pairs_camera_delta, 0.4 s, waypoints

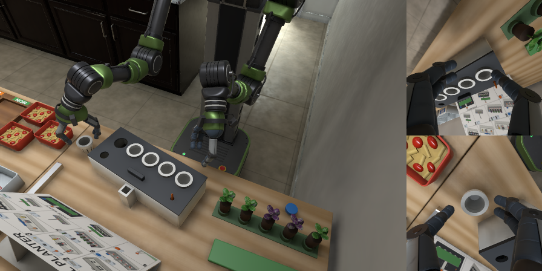R -414 6 911, -6 65 75, 89 -31 34, 69, tips 0 -44 146, 12 42 146, -12 42 146. L -8 53 801, -29 78 55, 33 62 -71, 60, tips 0 39 145, 12 -38 147, -12 -38 147. Base. Camera 788, 6 -66 -75

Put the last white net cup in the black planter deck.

R: position x=+0 y=+12 z=+12 rotation rx=-0.4 ry=+0.2 rz=-0.4 grip=-14 thumb thumb_x=+0 thumb_y=+8 thumb_z=+0 index index_x=+0 index_y=-8 index_z=+0 middle middle_x=+0 middle_y=-8 middle_z=+0 | L: position x=+0 y=+0 z=+0 | base forward=+0 left=+0 turn_left=+0.0
